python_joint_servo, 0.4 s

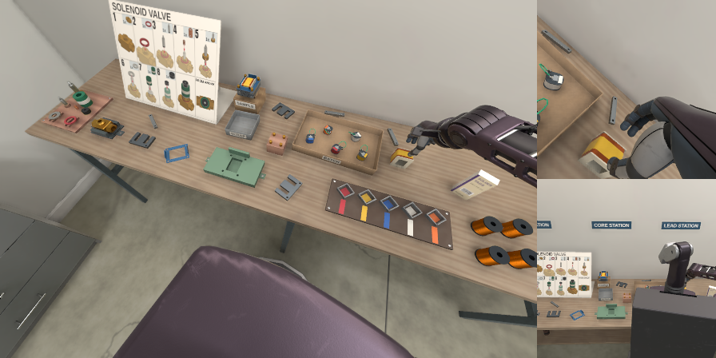R joints 91 33 -109 80 65 -44 51, 629 -118 777, 0 0 -100, 98 20 0, 36, tips 13 18 104, 20 66 105, 5 67 104, -9 34 55, -18 33 49. Torso joints 528. Base. Camera 108 33 1232, 42 26 -87, 53 -85 0
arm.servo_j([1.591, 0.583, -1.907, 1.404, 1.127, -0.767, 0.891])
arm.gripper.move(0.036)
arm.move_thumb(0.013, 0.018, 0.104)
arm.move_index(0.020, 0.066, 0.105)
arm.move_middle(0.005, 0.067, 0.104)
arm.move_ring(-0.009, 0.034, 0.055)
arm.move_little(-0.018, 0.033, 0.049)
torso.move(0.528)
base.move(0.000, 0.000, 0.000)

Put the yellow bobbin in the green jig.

arm.servo_j([1.563, 0.576, -1.907, 1.385, 1.107, -0.747, 0.897])
arm.gripper.move(0.048)
arm.move_thumb(0.013, 0.009, 0.105)
arm.move_index(0.020, 0.069, 0.106)
arm.move_middle(0.005, 0.070, 0.105)
arm.move_ring(-0.009, 0.034, 0.056)
arm.move_little(-0.017, 0.033, 0.050)
